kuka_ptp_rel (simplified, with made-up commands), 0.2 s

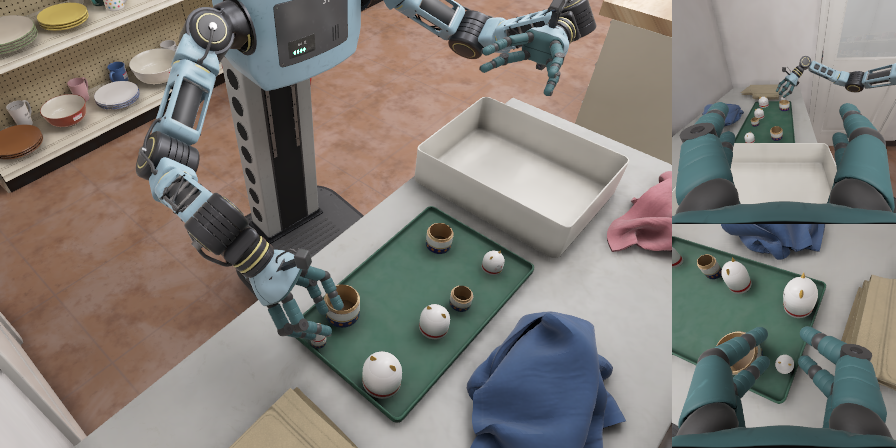R joints 44 47 -14 72 71 -74 57, 646 -398 882, 60 35 -72, 50 -87 0, 33, tips 19 -24 131, 19 24 131, -19 24 131, -19 -25 131. L joints 43 37 -13 86 -60 77 -147, 545 152 1054, 14 -99 -7, -99 -14 -3, 112, tips 19 66 131, 19 -66 131, -19 -66 131, -19 66 131. Torso joints 580. Camera 1036 -665 1589, -55 42 -72, 63 78 -2

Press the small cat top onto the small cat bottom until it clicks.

R: PTP_REL {A1 0.06, A2 0.03, A3 0.01, A4 0.07, A5 0.00, A6 -0.09, A7 0.07}
R: GRIP(32.4)
